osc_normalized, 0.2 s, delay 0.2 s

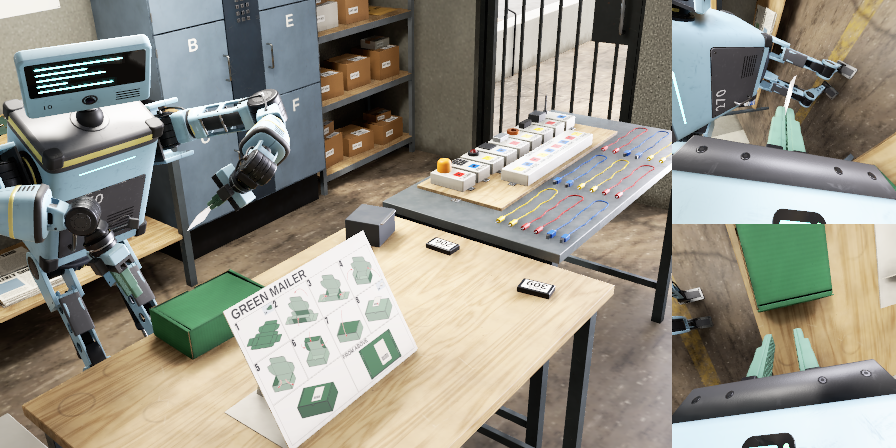R 555 -193 160, 23 26 -94, 97 1 25, 28. L 398 164 205, -76 -21 -62, 60 16 -78, 0. Base. Camera 1955 -886 1021, -65 63 -44, 71 70 -5

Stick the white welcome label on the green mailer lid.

[0.057, 0.008, -0.013, 0.027, 0.048, 0.000, 0.49, 0.013, -0.016, 0.014, -0.043, -0.048, -0.049, 1.00, 0.000, 0.000, 0.000]
